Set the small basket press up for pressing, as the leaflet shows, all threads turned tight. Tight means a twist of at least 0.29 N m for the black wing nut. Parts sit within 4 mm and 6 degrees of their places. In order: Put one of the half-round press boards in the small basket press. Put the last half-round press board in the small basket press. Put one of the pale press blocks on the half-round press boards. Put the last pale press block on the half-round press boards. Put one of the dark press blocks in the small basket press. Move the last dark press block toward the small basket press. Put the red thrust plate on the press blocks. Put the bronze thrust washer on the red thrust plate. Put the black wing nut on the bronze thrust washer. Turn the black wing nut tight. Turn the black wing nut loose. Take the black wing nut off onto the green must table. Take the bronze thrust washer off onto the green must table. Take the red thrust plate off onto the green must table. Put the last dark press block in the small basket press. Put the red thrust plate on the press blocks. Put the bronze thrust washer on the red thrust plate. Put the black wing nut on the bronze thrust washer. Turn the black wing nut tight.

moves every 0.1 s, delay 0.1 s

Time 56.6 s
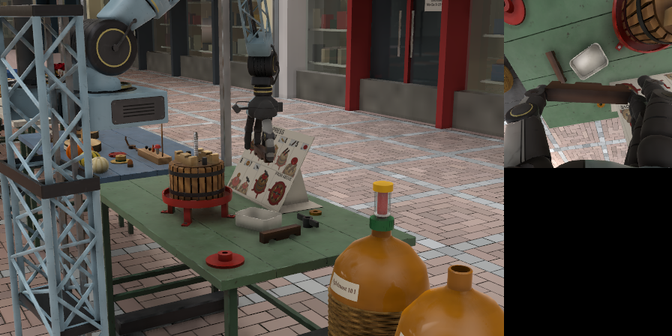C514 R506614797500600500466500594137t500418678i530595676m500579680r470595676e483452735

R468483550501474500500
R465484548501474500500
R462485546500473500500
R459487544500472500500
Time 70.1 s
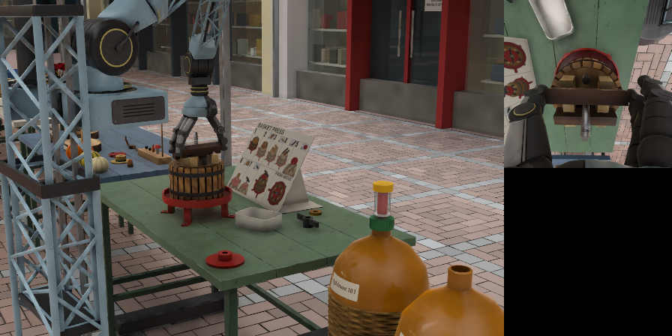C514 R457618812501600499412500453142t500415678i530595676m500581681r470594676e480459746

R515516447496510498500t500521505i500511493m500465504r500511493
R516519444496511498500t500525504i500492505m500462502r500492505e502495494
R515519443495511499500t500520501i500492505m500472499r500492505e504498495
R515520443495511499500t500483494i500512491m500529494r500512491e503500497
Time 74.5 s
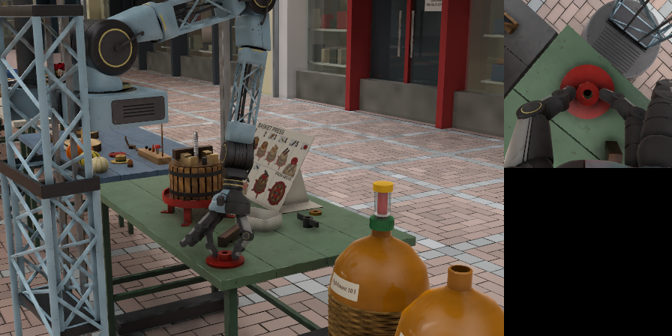C514 R480674710487594468407500536037t500468676i530619662m500529678r470622659e500496749

Rt500507498i500504496m500490497r500501499
Rt500515495i500501499m500476491r500498502
Rt500524491i500497502m500464484r500494505
Rt500524491i500495504m500464484r500492506
Rt500525491i500495504m500463484r500492506
Ri500497502r500494504
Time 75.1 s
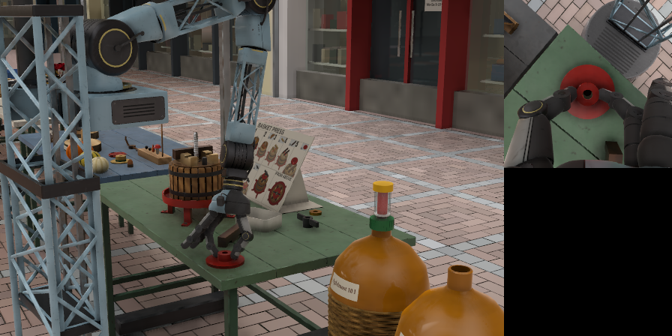C514 R480674710487594468407500536034t500470675i530612667m500527677r470613667e500496749

Ri500497502m500464484r500498501
hold
Ri500497502r500503498
hold
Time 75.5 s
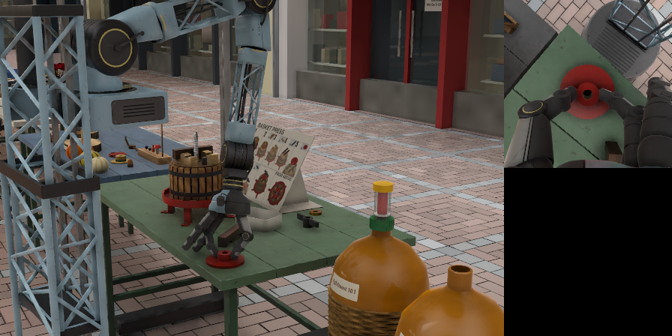C514 R480674710487594468407500536034t500470675i530608670m500527677r470604673e500496749

hold
hold
R499492501
R499485503
R498478508
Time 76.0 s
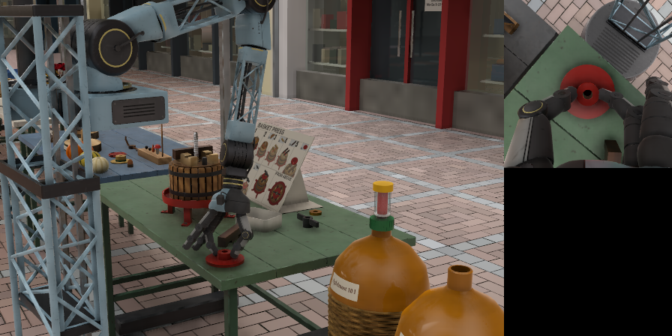C514 R480671711487594468407500536034t500470675i530607671m500527677r470605672e500493748

R497471514500499500500
R495462523
R493456530500498500500
R492452534
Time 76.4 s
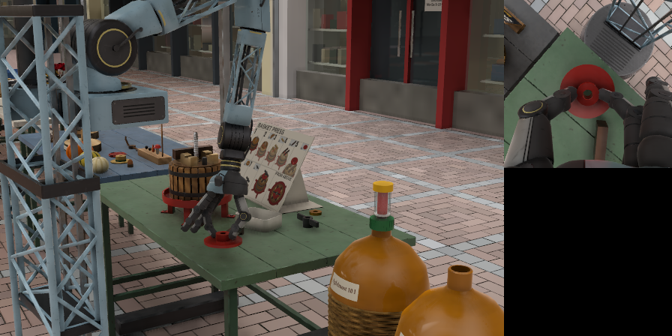C514 R478656720489594468406500534034t500470675i530607671m500527677r470605672e499477740

R491451536499498500500
R491451537500498501500
R491452538500498501500
R491453538500498501500
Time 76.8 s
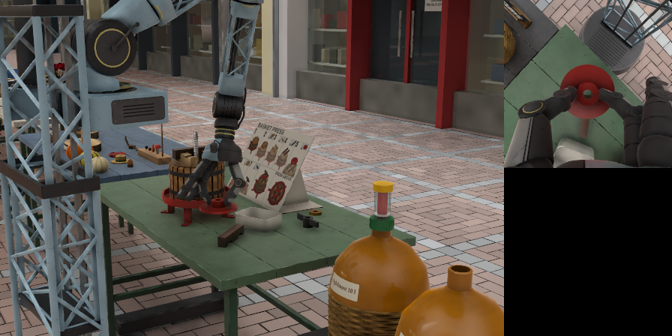C514 R474635735490594468405500531034t500470675i530607671m500527677r470605672e494460730

R491454540500497500500
R490456543500496500500
R489458544500496501500
R489460545500496501500
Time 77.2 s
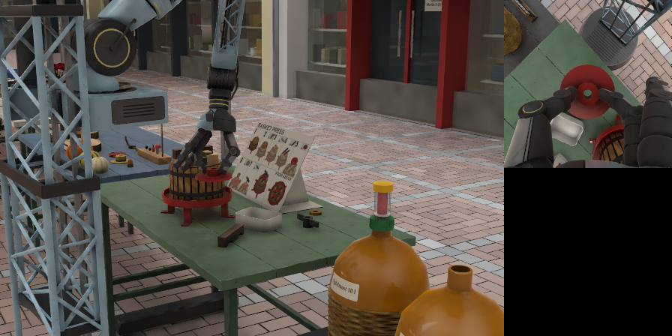C514 R469617754492594467403500525034t500470675i530607671m500527677r470605672e487448727

R489462546500496500500
R488464548500495500500
R488466550500494500500
R487470552500494500500e491503514
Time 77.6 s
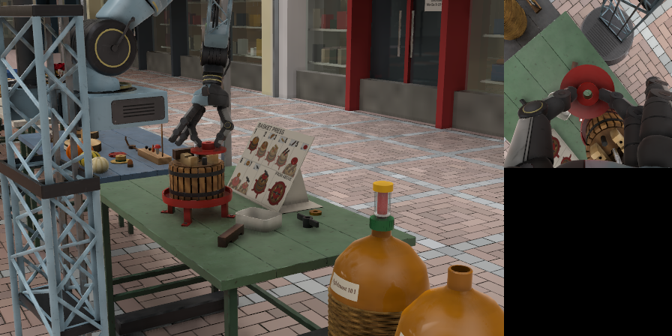C514 R465603771494594467402500519034t500470675i530607671m500527677r470605672e481444728

R486474553500493500500e492507518
R486478555500492500500e490510524
R486483556500492500500e489514528
R485491557500491500500e489520532
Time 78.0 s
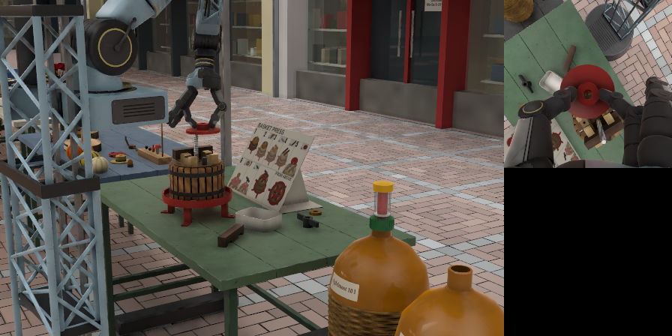C514 R459592795498594466400500507034t500470675i530607671m500527677r470606672e477447736

R485498556501490500500e488525535
R486506551501491500500e488527535
R488511543501491500500
R492512531501493499500
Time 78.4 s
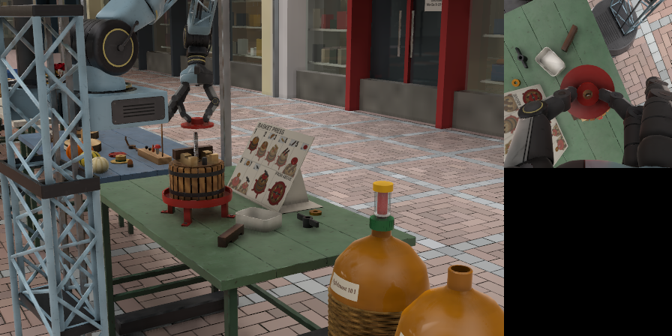C514 R452594820502594465400499492034t500470675i530607671m500527677r470606672e471460754

R495510519501496499500
R498505508501498500500
R500500502
hold
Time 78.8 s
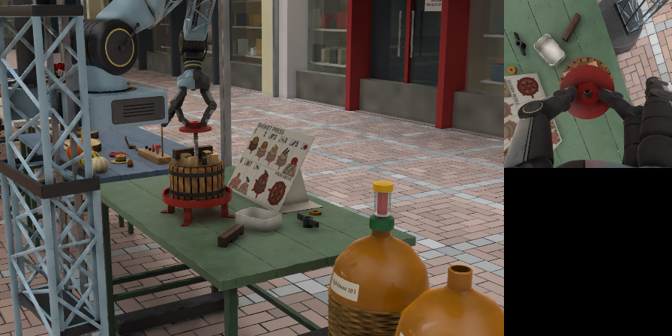C514 R451597826504594466401500488034t500470675i530607671m500527677r470606672e469465759

hold
hold
hold
hold
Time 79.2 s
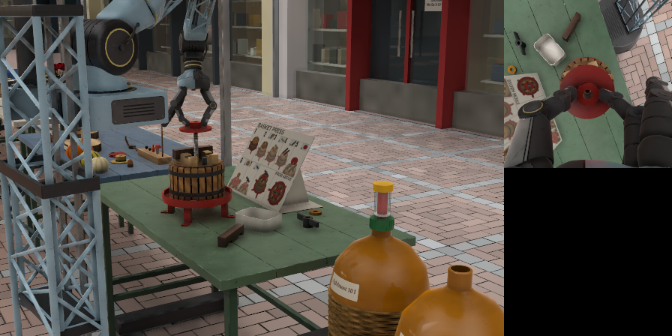C514 R451597826504594466401500488034t500470675i530607671m500527677r470606672e469465759

R500498499
hold
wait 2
R500501500
R500506499
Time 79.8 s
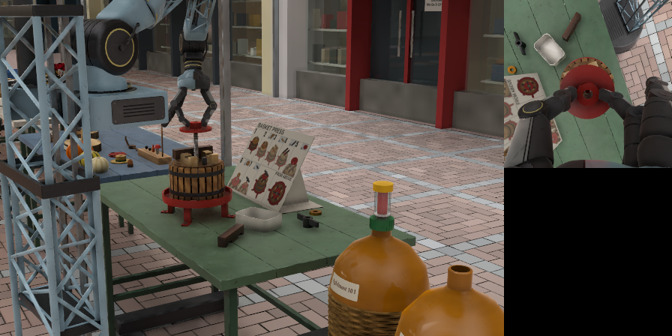C514 R451598826504594466401500488034t500470675i530607671m500527677r470606672e470465759

R499508499
R499509500
R500512500
R500516499
